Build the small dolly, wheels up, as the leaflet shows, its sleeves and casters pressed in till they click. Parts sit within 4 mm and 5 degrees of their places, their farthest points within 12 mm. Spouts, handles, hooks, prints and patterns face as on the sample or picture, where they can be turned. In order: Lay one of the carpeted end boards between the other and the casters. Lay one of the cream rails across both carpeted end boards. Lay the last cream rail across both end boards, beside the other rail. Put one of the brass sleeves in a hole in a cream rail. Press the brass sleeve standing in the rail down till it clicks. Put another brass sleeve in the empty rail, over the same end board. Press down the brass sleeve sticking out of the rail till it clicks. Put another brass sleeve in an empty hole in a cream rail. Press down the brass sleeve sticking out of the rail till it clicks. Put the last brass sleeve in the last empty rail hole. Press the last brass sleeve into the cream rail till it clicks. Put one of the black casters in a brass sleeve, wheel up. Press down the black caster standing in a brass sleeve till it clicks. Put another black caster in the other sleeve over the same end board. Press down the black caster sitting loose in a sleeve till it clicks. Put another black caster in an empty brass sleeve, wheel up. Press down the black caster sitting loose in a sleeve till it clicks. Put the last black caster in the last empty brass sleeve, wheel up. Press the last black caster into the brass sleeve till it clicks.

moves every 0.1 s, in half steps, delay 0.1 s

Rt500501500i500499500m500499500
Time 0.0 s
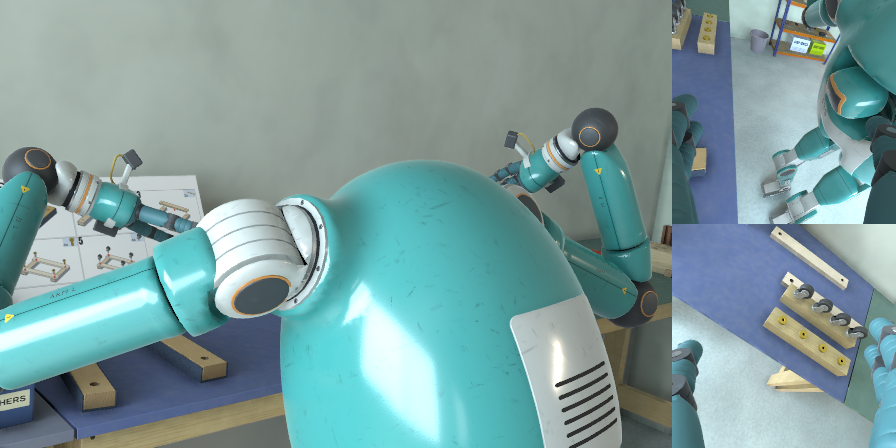C511 R574555609447566554533457584126t500425646i512574647m488574647e631587580 L452566539589535529539475411126t500575645i512426647m488426647e406588461

R499506511496500501500t500509500i500491500m500491500e503502491
R499514530491500505500t500512500i500488500m500488500e507506477
R498522553483500507500t500511500i500489500m500489500e519502460
R496530575478500511500t500508499i500490499m500490499e525486454
R498538587476502512500t500507500i500489500m500489500e529470459
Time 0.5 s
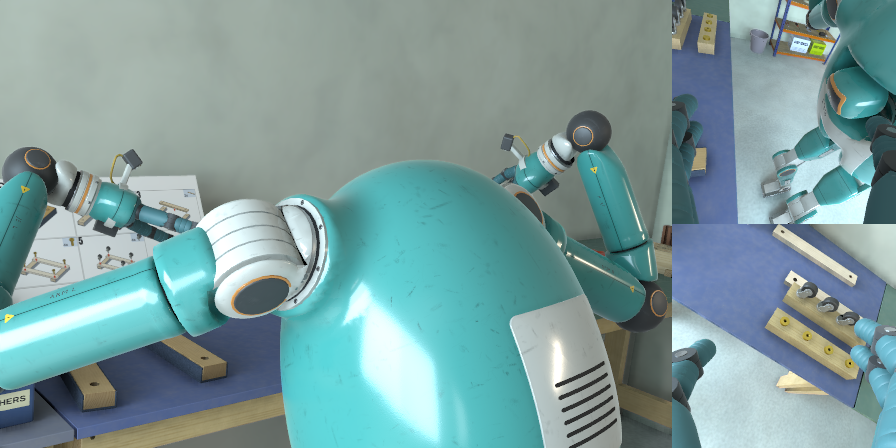C511 R573559618445568547534467588107t500437646i512561647m488561647e633587575 L452566539589535529539475411126t500575645i512426647m488426647e405588461

R498542593475502512500t500506500i500489500m500489500e520468485
R498540593475502514500t500506500i500488500m500488500e502480518
R497538589475502514500t500507500i500496500m500496500
R496534575478500511500t500508500i500496500m500496500
R496524554485500507500t500508500i500496500m500496500
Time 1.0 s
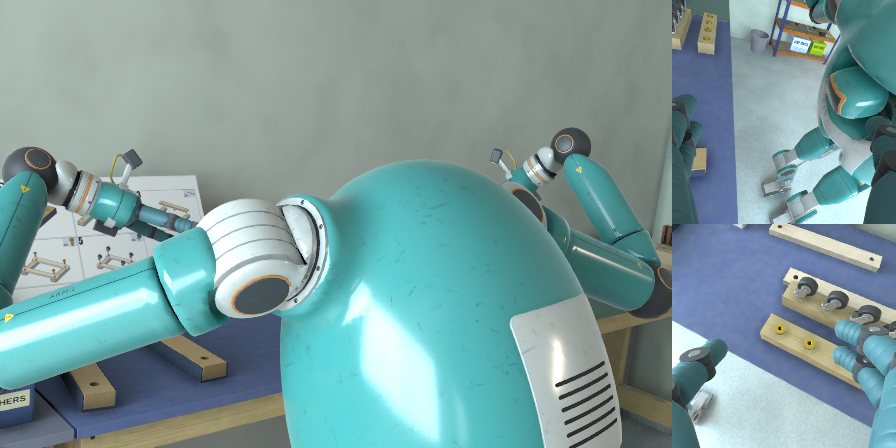C511 R572570641436571530538494593084t500447646i512548647m488548647e636581575 L452566539589535529539475411126t500575645i512426647m488426647e406588461

R497512530493500504500t500497500i500499500m500499500
Rt500507500i500491499m500491499
R500500500500502500500t500502500i500498500m500498500
R500500500t500505500i500499500m500499500
hold
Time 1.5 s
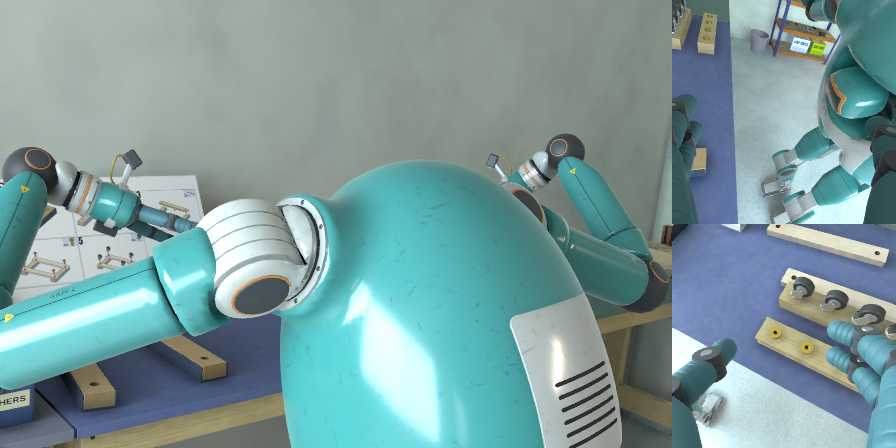C511 R571573647435571527538500593071t500454646i512542646m488542646e635580579 L452566539589535529539475411126t500575645i512426647m488426647e406588461

Rt500502500 B500499501
B500496503
B500491505
B500486508
B500482511
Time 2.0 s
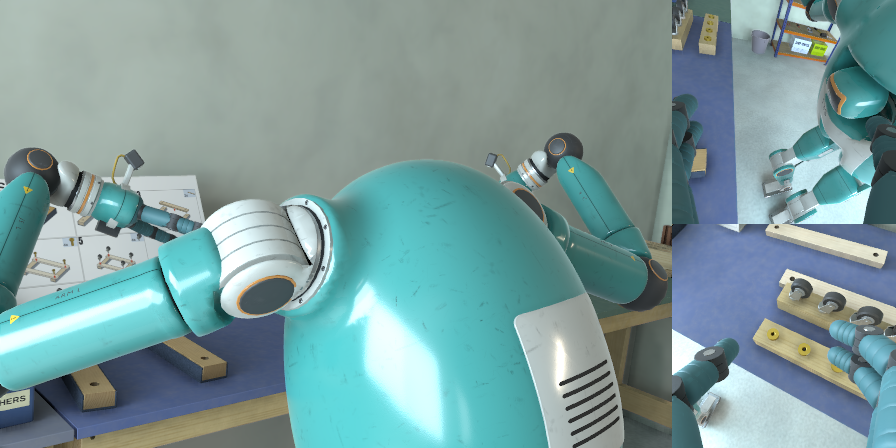C511 R571572649435571526537500593071t500455646i512543647m488543647e635580581 L453566540589535530540475412126t500575645i512426647m488426647e407588461

B501478513
R500500500 B501474515
B501471517
B501469519
B501467521
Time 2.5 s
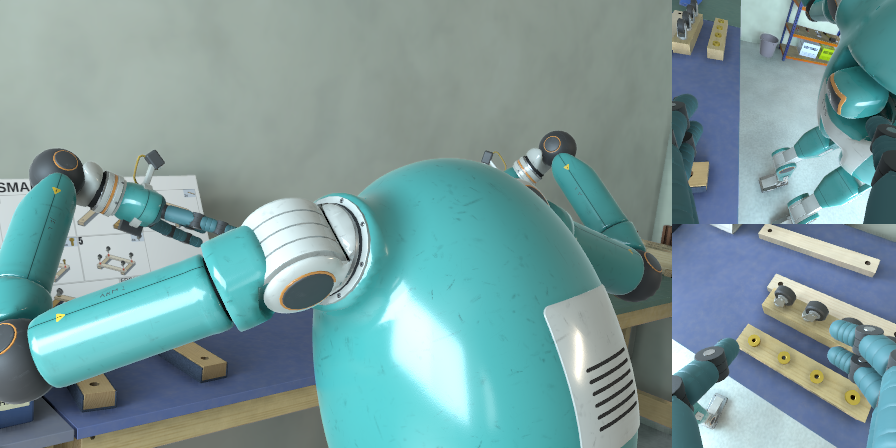C511 R571573661433571522532500595071t500455646i512543647m488543647e639580596 L460566546587535535545475414126t500575645i512426647m488426647e417588464

B501465522
B501464522
B501463523
B501463523
B501463522
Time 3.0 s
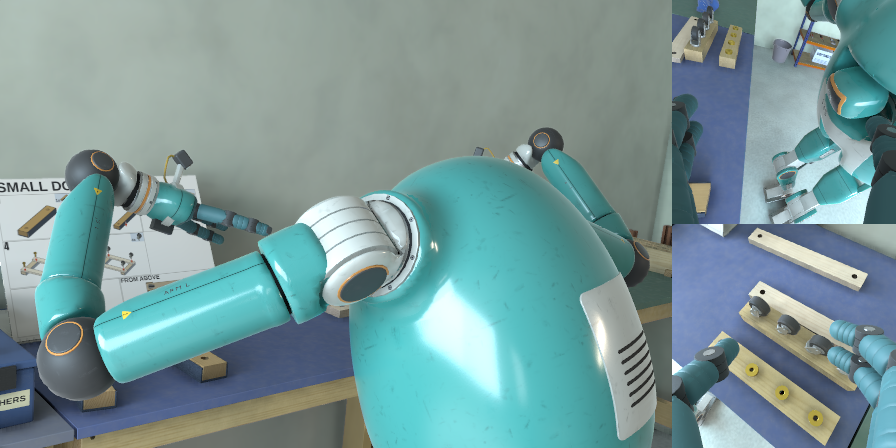C511 R570573679432571517523500597071t500455646i512543647m488543647e643580620 L469566554583535543552475418126t500575645i512426647m488426647e433588469

B501464521
B501466521
B501468520
B500471518
B500474516
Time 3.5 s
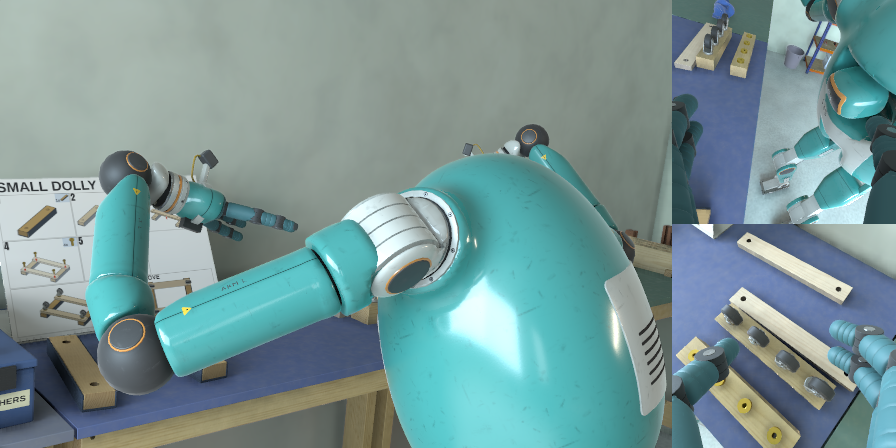C511 R567573696430571511516500599071t500455646i512543647m488543647e644580643 L476566563580535549559475423126t500575645i512426647m488426647e448588476

B501477514
B501480512
B500484510
B500489507
B500494504
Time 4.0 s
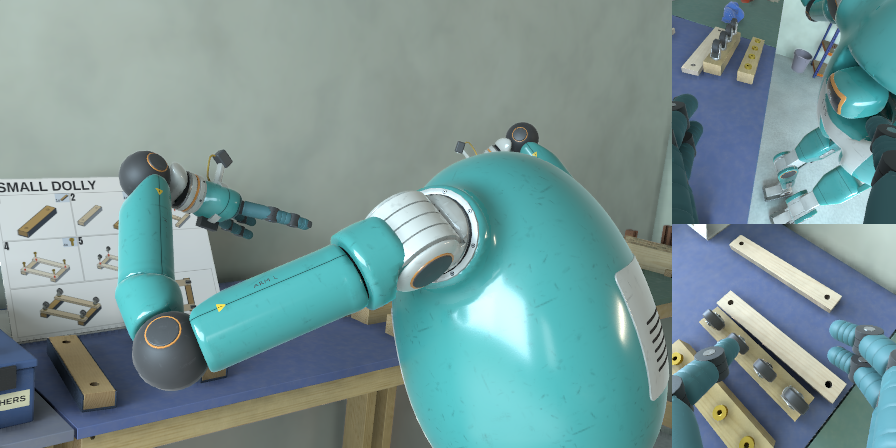C511 R565573706430571508511500599071t500455646i512543647m488543647e645580658 L481566569577535553562475426126t500575645i512426647m488426647e457588481

hold
hold
hold
hold
hold
L486508496499492503500t500495500i500505500m500505500
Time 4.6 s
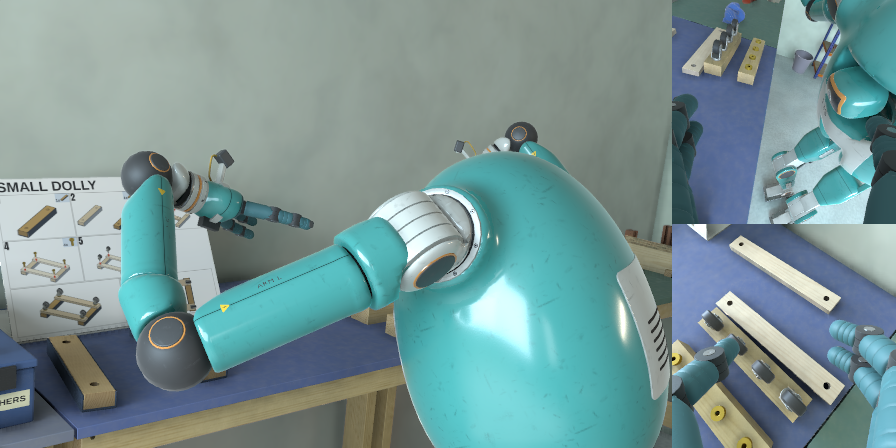C511 R565573706430571507510500599071t500455646i512543647m488543647e645580659 L481566569577535553562475426126t500575645i512426647m488426647e458588481

L472518490495484504500t500488500i500512500m500512500
L457526484492476507500t500488500i500512500m500512500
L446534482490470507500t500490500i500511500m500511500
L439538480490468507500t500493500i500511500m500511500
L437538480490466509500t500494500i500511500m500511500
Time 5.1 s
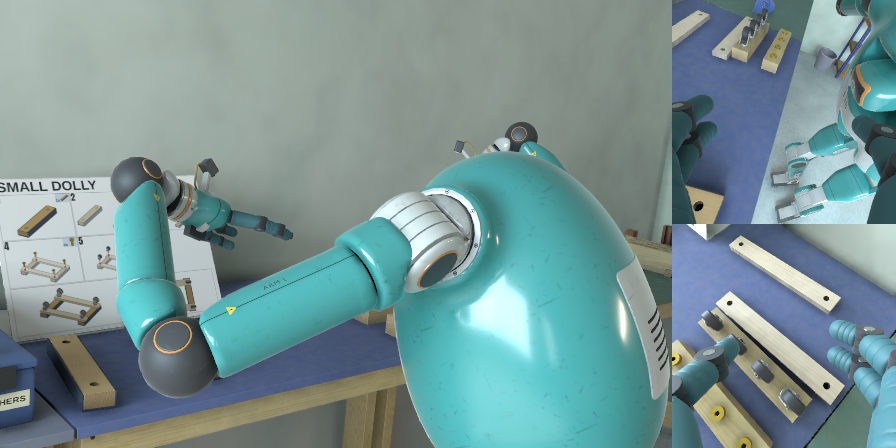C511 R565573706430571507510500599071t500455646i512543647m488543647e645580659 L472572567565541563575475439106t500563646i512439647m488439647e461587473

L437538480488464510500t500495500i500511500m500511500
L439538480488466510500t500494500i500504500m500504500
L440538481490466509500t500493500i500504500m500504500
L440538481490466509500t500492500i500504500m500504500
L437538480488464510500t500501500i500503500m500503500
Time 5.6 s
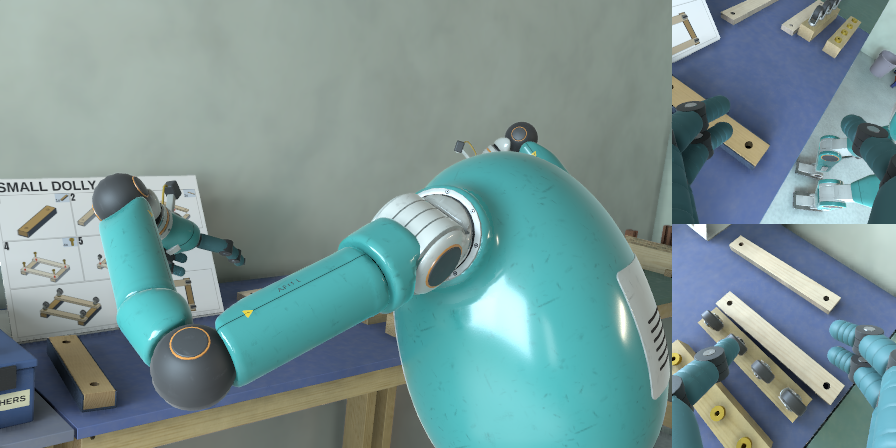C511 R565573706430571507510500599071t500455646i512543647m488543647e645580659 L454582562539553576592477469086t500554646i512451647m488451647e467585461

L438538482488464510500t500489500i500512500m500512500
L440538481490466509500t500498500i500502500m500502500
L440538481490466509500t500496500
L438540482488464508500i500496500m500496500
L438540484488464508500
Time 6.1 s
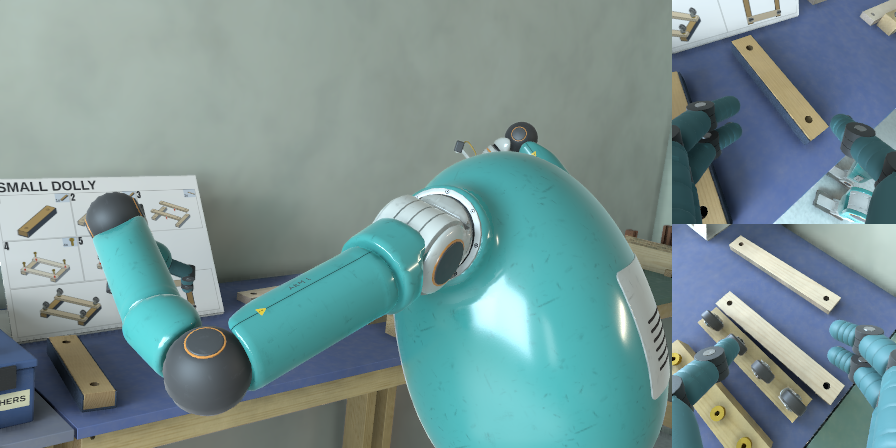C511 R565573706430571507510500599071t500455646i512543647m488543647e645580659 L436593557508562578599484503072t500547646i512457647m488457647e471582453

L438538482488466510500
L440538481488466510500
L440538483490466509500
L445536484490468509500
L457528489492474507500
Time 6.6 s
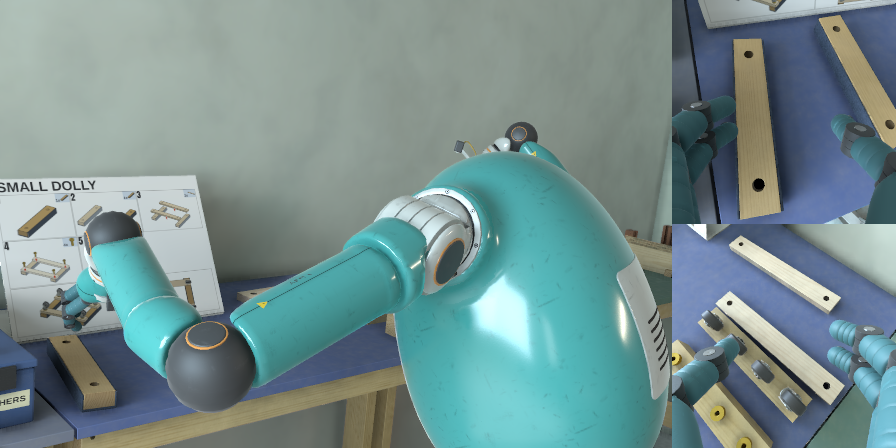C511 R565573706430571507510500599071t500455646i512543647m488543647e645580659 L418604552478569569593494536075t500547646i512455647m488455647e472581451

L470520493495482504500
L484510497497490503500
hold
L500500500
hold
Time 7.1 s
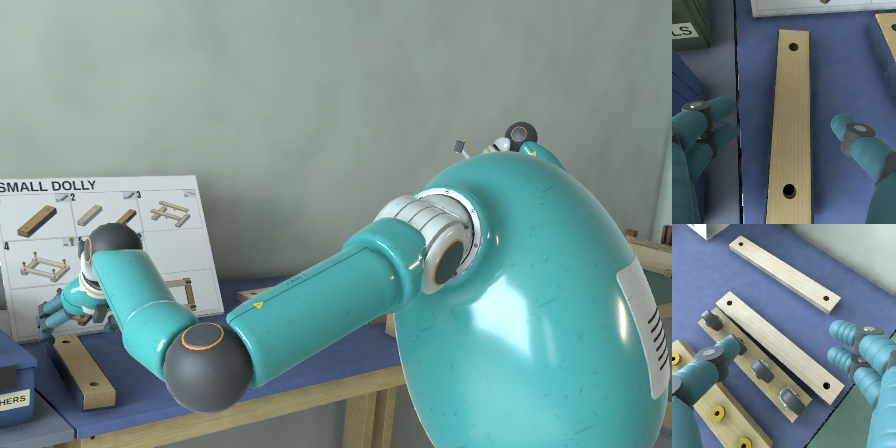C511 R565573706430571507510500599071t500455646i512543647m488543647e645580659 L411609550466571561587500549075t500547646i512455647m488455647e471581453

L501502502
L496514514
L492528528
L490542541
L489552543
L493556530
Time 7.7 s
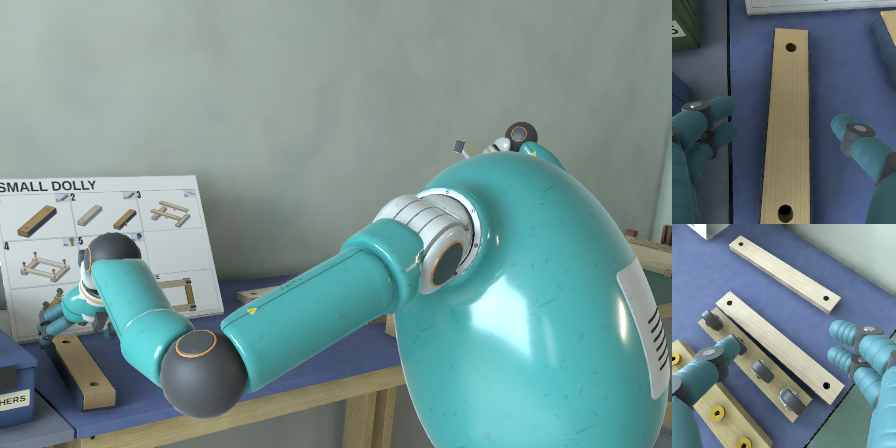C511 R565573706430571507510500599071t500455646i512543647m488543647e645580659 L409614555466571561587500549075t500547646i512455647m488455647e469586457

L498552513
L499544504
L500536500
L502522499
hold
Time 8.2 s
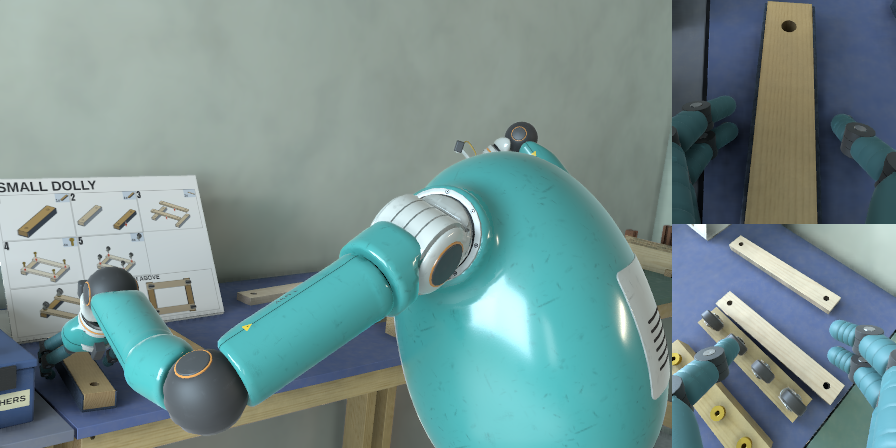C511 R565573706430571507510500599071t500455646i512543647m488543647e645580659 L408627559466571562587500549075t500547646i512455647m488455647e470593462

hold
L499504498499500498500t500496500i500505500m500505500
hold
hold
Lt500496499i500505500m500505500
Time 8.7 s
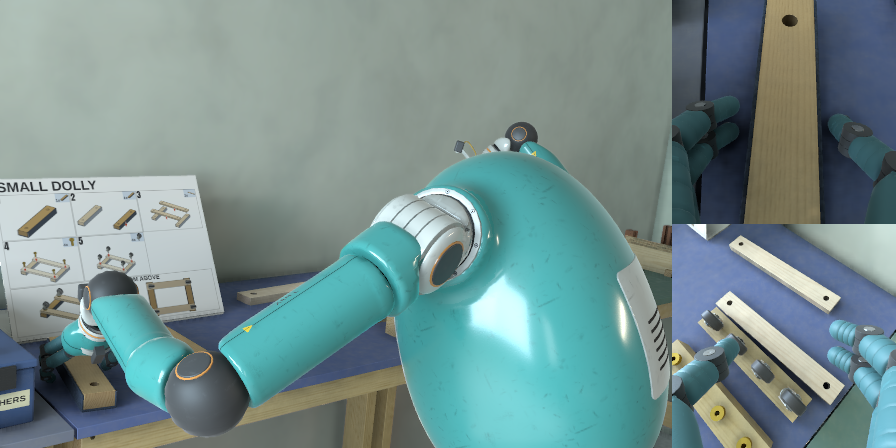C511 R565573706430571507510500599071t500455646i512543647m488543647e645580659 L408628559465571561587500549069t500544646i512458647m488456647e470593462

Lt500496499i500505500
L502504499499500498500t500496500i500505500
Lt500495500i500505500m500505500
Lt500495500i500505500
Lt500495500i500505500
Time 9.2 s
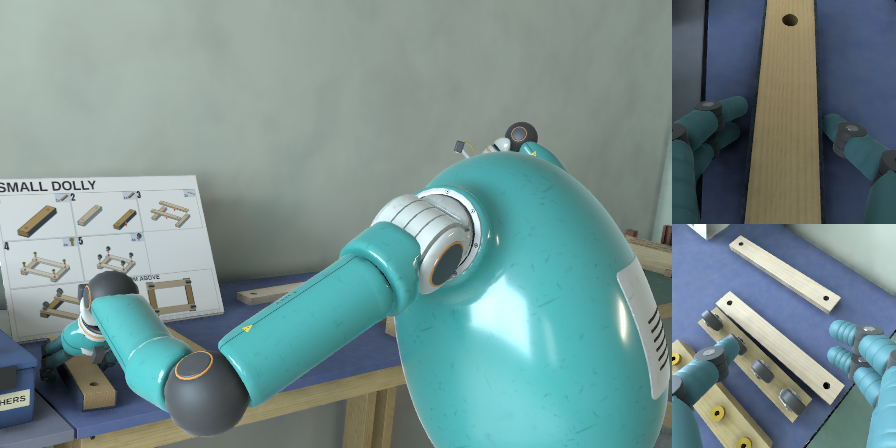C511 R565573706430571507510500599071t500455646i512543647m488543647e645580659 L408628559465571561587501549060t500538646i512465647m488457647e470593462

Lt500495500i500505500m500501500
Lt500500499i500506500m500500501
Lt500499500i500501500m500501500
Lt500486497i500510497m500511499
Lt500473492i500520494m500521497
Lt500464487i500527491m500529495
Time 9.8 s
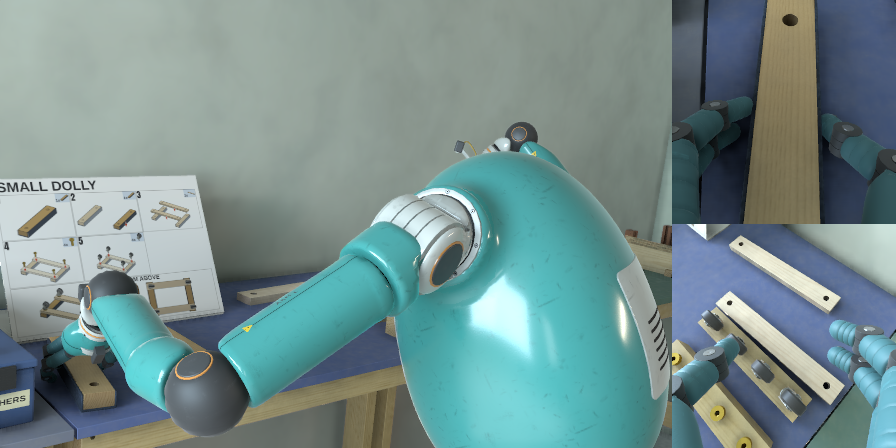C511 R565573706430571507510500599071t500455646i512543647m488543647e645580659 L408628559465571561587501549053t500534645i512468647m488459646e470593462

Lt500468487i500531490m500521496
Lt500467486i500535488m500519496
Lt500467487
L503490501
L503468503
L516446518
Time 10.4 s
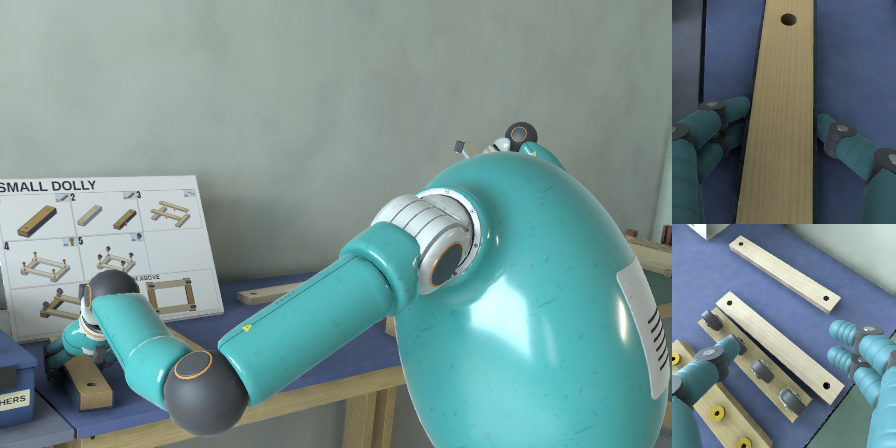C511 R565573706430571507510500599071t500455646i512543647m488543647e645580659 L409627559466572561587500549046t500530644i512467647m488466646e470593462

L542440539500498500500
L564450555500496500500e488510529
L576468566502496499500
L579486571502496499500
L580496573500496500500
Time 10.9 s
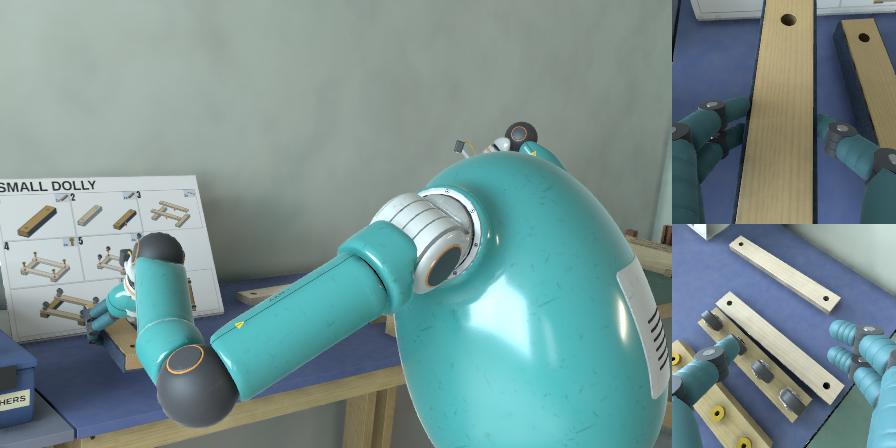C511 R565573706430571507510500599071t500455646i512543647m488543647e645580659 L423615572464571560586500551046t500530644i512467647m488466646e467593468

L582498573500496500500
L582498573500496500500
L582498573500496500500
L582498573500496500500e506536591
L584498572500496500500e511534595
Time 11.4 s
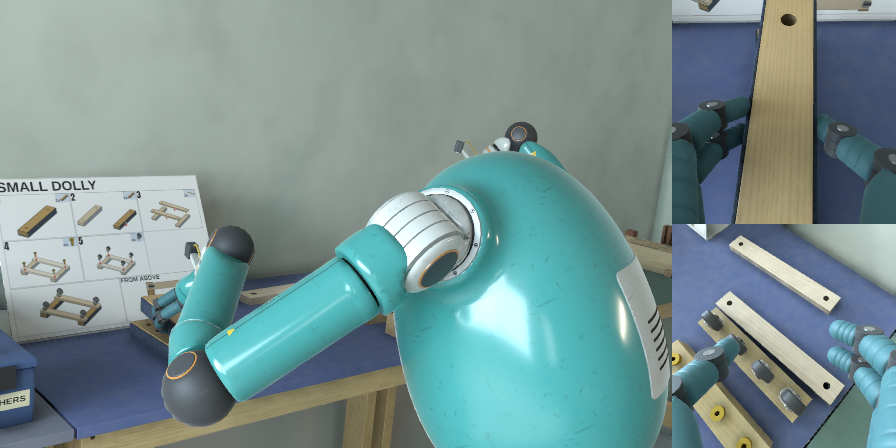C511 R565573706430571508510500599071t500455646i512543647m488543647e645580659 L445615592461571559583500555046t500530644i512467647m488466646e465602487

L581498571500496500500e514526596
L581498571500496500500e514516596
L582498573500496500500e499492595
L582498573500496500500e484466593
L581498571500496500500e482450596
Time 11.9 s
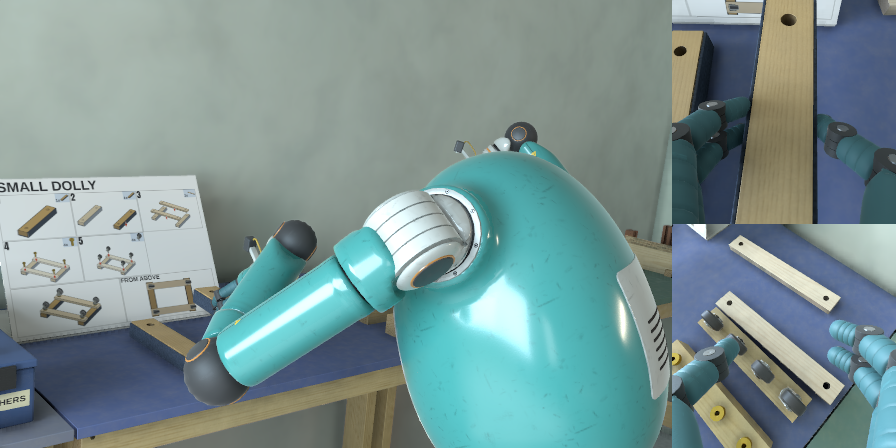C511 R565573706430571508510500599071t500455646i512543647m488543647e645580659 L468615612459571557581500559046t500530644i512467647m488466646e467607514

L581498569500496500500e492444599
L581498571502496499500e501440602
L578502568502496499500e509438600
L572508561e515438592
L561518554500498500500e521444579
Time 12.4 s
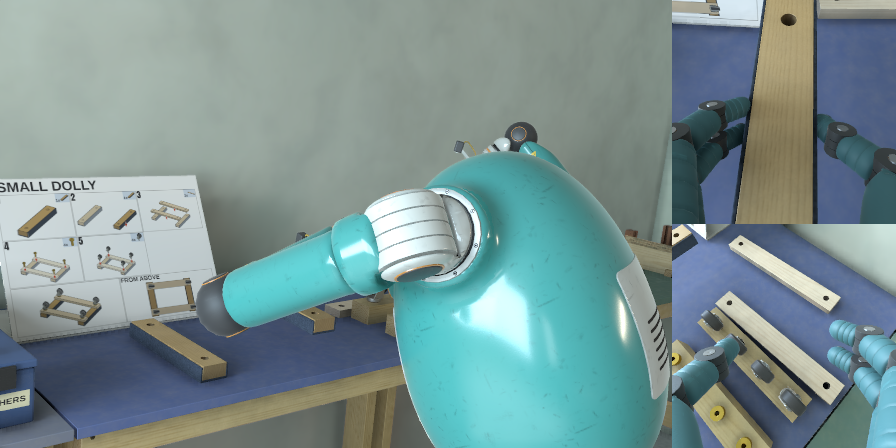C511 R565573706430571508510500599071t500455646i512543647m488543647e645580659 L489616631456570556578500562046t500530644i512467647m488466646e466592542

L550528545e524456564
L535534531499498498500e520468544
L519536513e510478524
L508528504e501486510
Le499494503
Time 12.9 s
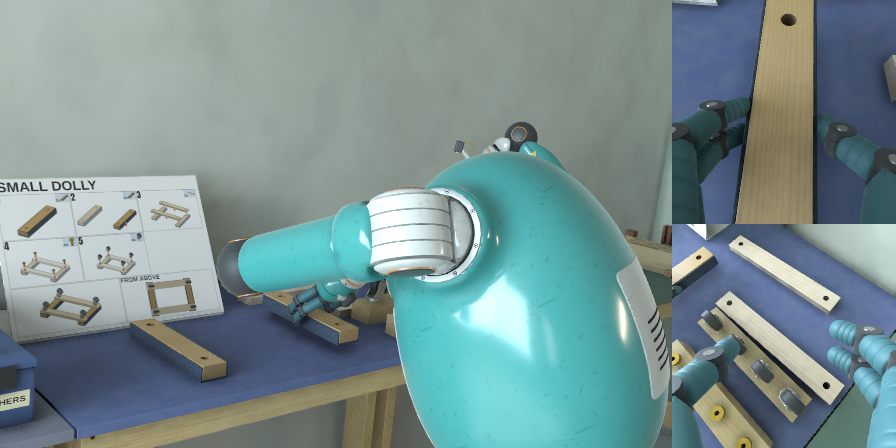C511 R565573706430571507510500599071t500455646i512543647m488543647e645580659 L499624640455571554577500564046t500530644i512467647m488466646e471581557

L500500500
hold
hold
L500502500500498500500e502494506
L500506500498496501500e506488511
L500506500498496501500e504486511
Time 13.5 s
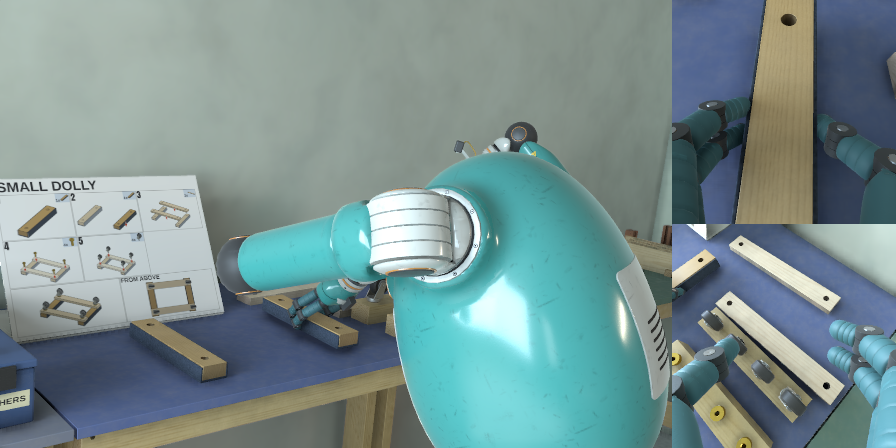C511 R565573706430571507510500599071t500455646i512543647m488543647e645580659 L499626640455571554577500564046t500530644i512467647m488466646e471580557

L500506500e501486508
L500508500e500486506
L500504500e500484506
Le501492504
hold
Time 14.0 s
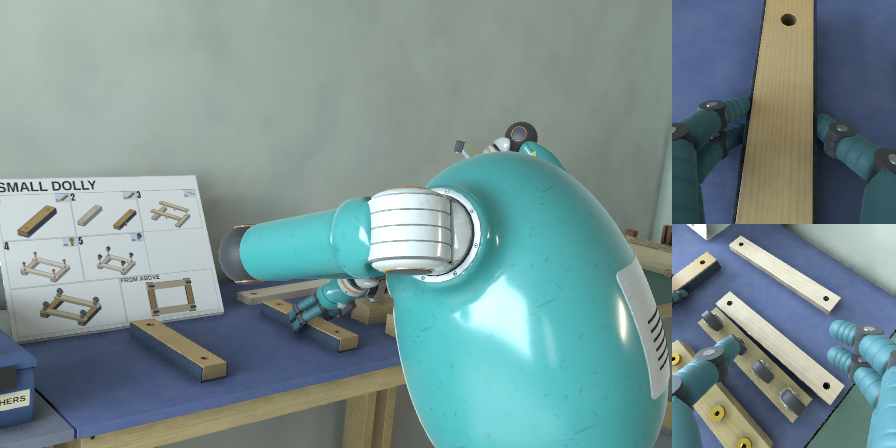C511 R565573706430571507510500599071t500455646i512543647m488543647e645580659 L499628640454571553576501565046t500530644i512467647m488466646e472576560

hold
hold
L500500500
L500502500i500536487
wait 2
L500504500t500472491i500529494m500516498
Lt500489501i500516499m500504502
Lt500513507i500492504m500485505
Lt500538503i500468502m500466502
Lt500543498i500465500m500464500
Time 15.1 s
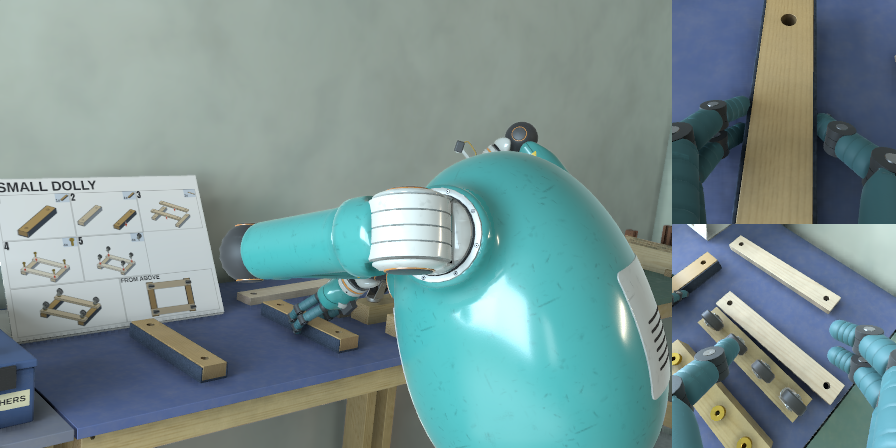C511 R565573706430571507510500599071t500455646i512543647m488543647e645580659 L499628640454571553576501565049t500532647i512466649m488465648e472576560

Lt500532495i500468496
Li500483495m500479495
Lm500487495
Lt500502499m500490496
Lt500502499m500496498
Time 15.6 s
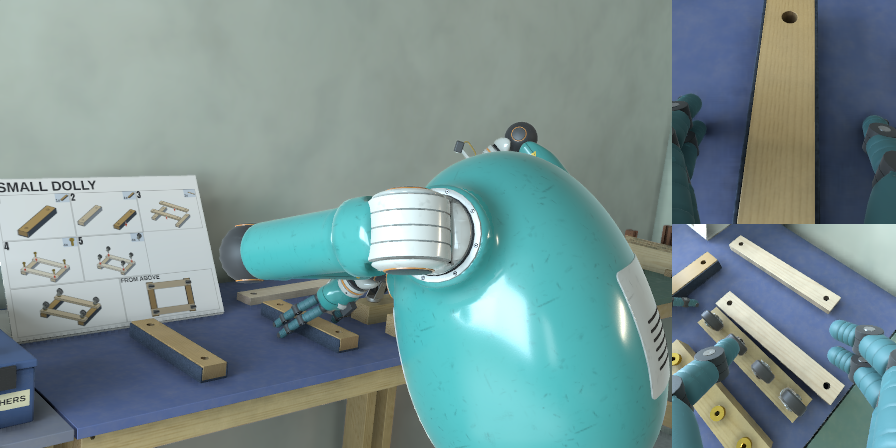C511 R565573706430571507510500599071t500455646i512543647m488543647e645580659 L499628640454571553576501565126t500573646i512428647m488426647e472576560

R494508500500496500500 L500486500t500490500i500508500m500510501
R479524500498490501500 L500464500t500488500i500513500m500516502
R462544499496482501500 L486446490t500488500i500512500m500515501
R448562500496474501500 L466432471t500492499i500511500m500512500
R439574499495468504500 L447432452500498500500t500494500i500512500m500511500
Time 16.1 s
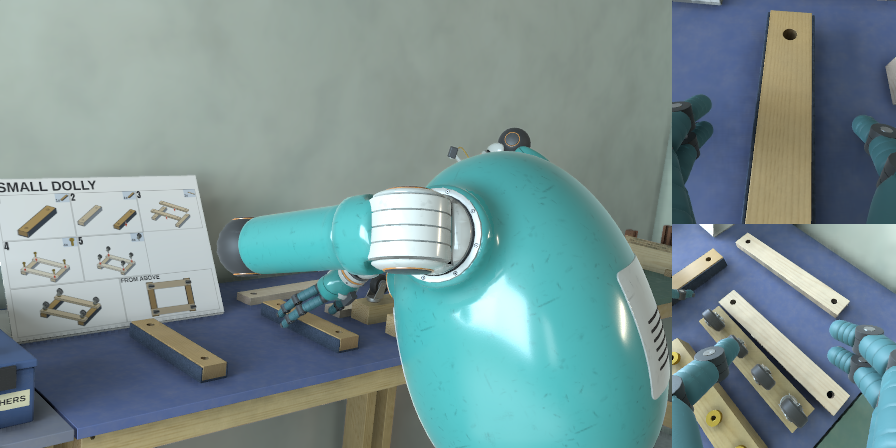C511 R560578706429571501503501600071t500455646i512543647m488543647e642582661 L498622640454571553576501565108t500563646i512438647m488436647e470572559

R434578498495466504500 L435440441t500495500i500512500m500512500
R432578498496466501500 L430446438t500495500i500511500m500512500
R429574502497466499500 L429448436t500494499i500512495m500512497
R426570505499466496500 L429450436t500493499i500512491m500512492
R420564506502468493500 L429450434t500492500i500513486m500513487
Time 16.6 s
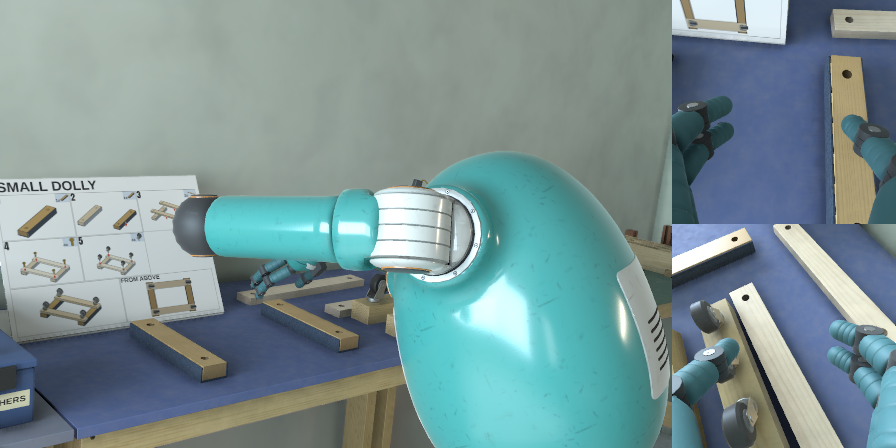C511 R543599705433570475471506596071t500455646i512543647m488543647e630587669 L481605624454571553575500566083t500554646i512454646m488453646e454562541

R419556509507470489500 L429450434t500491498i500511488m500512487
R418546511512472484500 L427450435t500491494i500511492m500511491
R421536515517474480500 L428450437t500491491i500503497m500508496
R423524516521478479500 L429450436t500490488i500503499m500502499e487456393
R428516517521482479500 L429450436t500489489i500503499m500503499
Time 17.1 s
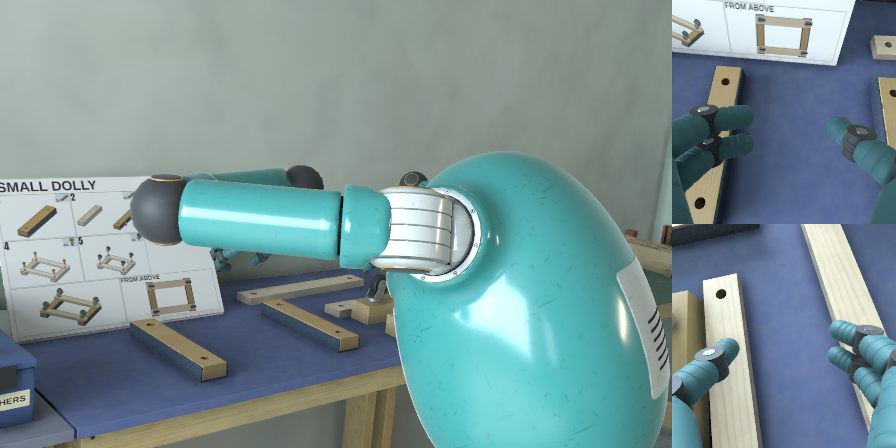C511 R522613708451579464446505584071t500455646i512543647m488543647e607582683 L461591606453571553575501566052t500541640i512472631m488472631e446552514

R434508517522484478500 L429450436t500490493i500503500
R438502517524486478500 L429450434t500492497
R443498518522488478500 L427450435t500500503i500504499m500505499
R452496515519492481500 L427450435t500506502i500501500m500501500
R464496512517494486500 L429450434t500497499i500501500e532468414
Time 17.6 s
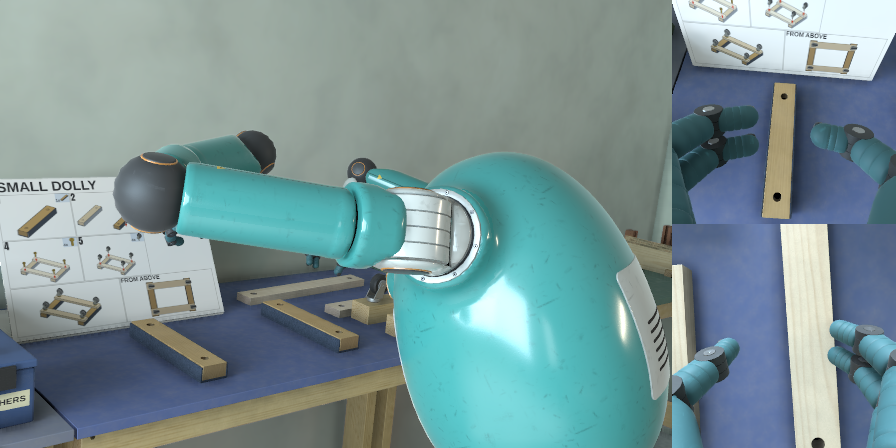C511 R505616714474593476435502576071t500455646i512543647m488543647e582575689 L441578588453571552575501566036t500528630i512475631m488475630e448542486

R479496507512496492500 L429448436t500496498i500499501e533468426
R490498503 L429448436502500499500t500495498i500499500e536474434
L429452436e534478443
L429452436
L441456447
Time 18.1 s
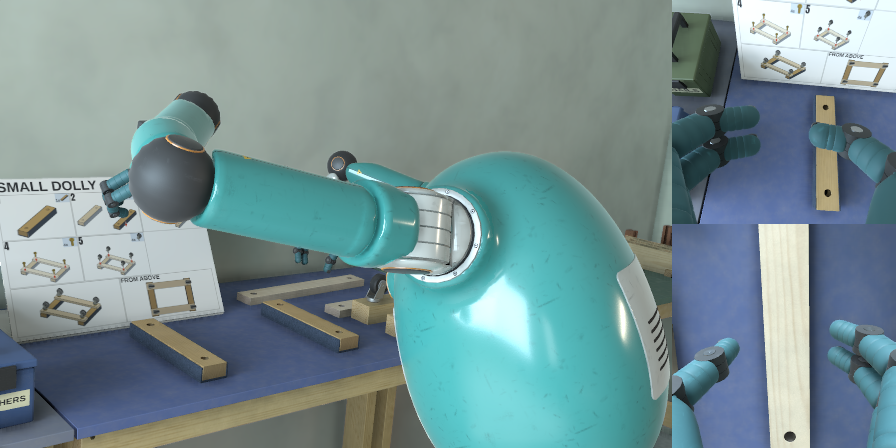C511 R500615716481597483433500574071t500455646i512543647m488543647e573573689 L422564570454571553575500566034t500526630i512475631m488476630e457534466

L456470460
L474482477
L489494491
hold
L500500500
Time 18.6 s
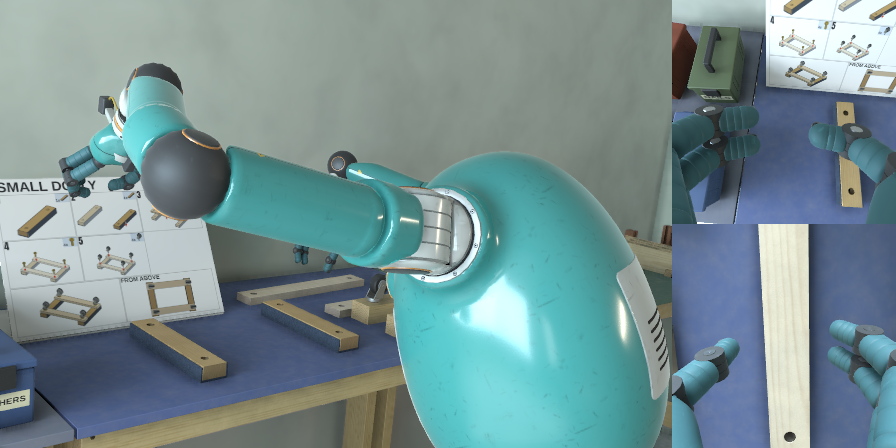C511 R500615716481597483433500574071t500455646i512543647m488543647e574573689 L412556561454571553575500566034t500526630i512475631m488476630e461532461

hold
R492506494
R478516484500502500500
R475530481
R481542487502502499500
R491548492
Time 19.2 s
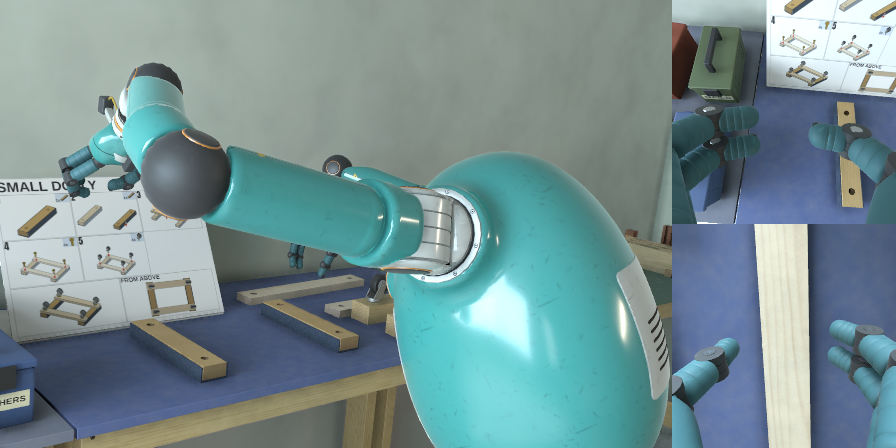C511 R496619714481597483433500574071t500455646i512543647m488543647e572575688 L412556561454571553575500566034t500526630i512475631m488476630e461532461

R497544499e495526491
R500532500
hold
hold
hold
